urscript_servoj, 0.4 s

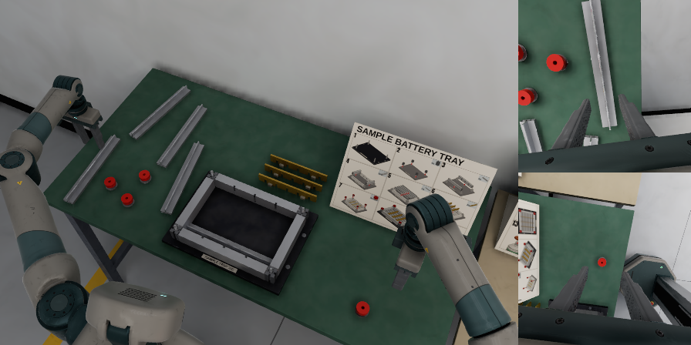R joints 118 63 -94 110 -70 105 -40, 504 -378 328, 0 0 -100, -100 0 0, 60. L joints 93 61 -102 49 -83 84 -9, 630 704 97, 0 0 -100, -6 100 0, 52. Torso joints 668. Base. Camera -84 -341 1455, 51 28 -81, 45 -89 -3
servoj([2.0645, 1.0956, -1.6347, 1.9265, -1.2226, 1.8366, -0.6998]) # right
rq_move(135) # right
servoj([1.6272, 1.0650, -1.7825, 0.8530, -1.4405, 1.4635, -0.1571]) # left
rq_move(152) # left
set_torso([0.668])
set_base([0.000, 0.000, 0.0000])

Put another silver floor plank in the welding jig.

servoj([2.0652, 1.0961, -1.6342, 1.9288, -1.2217, 1.8366, -0.6977]) # right
servoj([1.6168, 1.1635, -1.7882, 1.0247, -1.4604, 1.4280, -0.0840]) # left
rq_move(184) # left
set_base([0.000, 0.000, 0.0001])
